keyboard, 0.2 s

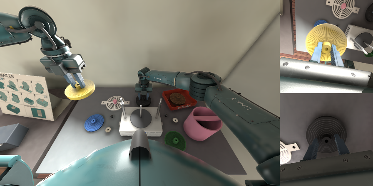R 26 516 451, 0 100 -1, 100 0 -1, 45. L -255 253 293, 0 100 0, 100 0 0, 24. Base. Head 0 46. Camera 556, 0 72 70, 100 0 0

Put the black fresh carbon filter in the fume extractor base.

R> x40 L> x24
